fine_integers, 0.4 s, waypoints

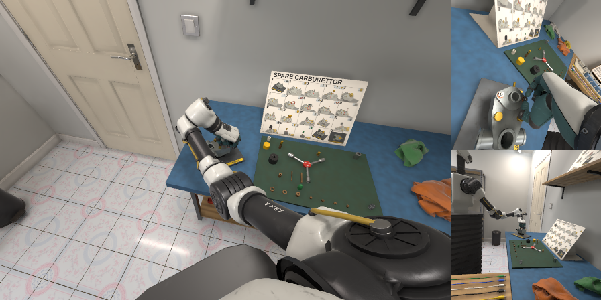R 541 -283 98, 0 1 -100, -34 -94 -1, 3, tips 17 33 106, 18 58 107, 6 43 71, -9 40 63, -21 39 57. Base. Head -26 49. Camera 70 -37 694, 58 -28 -76, -43 -90 1
54145,-28285,9791,-30850,5417,46,323,1694,3260,10571,1850,5848,10722,603,4318,7095,-946,4024,6297,-2146,3914,5683,0,0,0,-4484,8511

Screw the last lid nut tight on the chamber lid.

54189,-28568,9895,-30103,-8904,7,0,1694,3628,10675,1835,5496,10810,603,4318,7395,-946,4024,6597,-2146,3914,5983,-1,-1,-1,-4463,8507
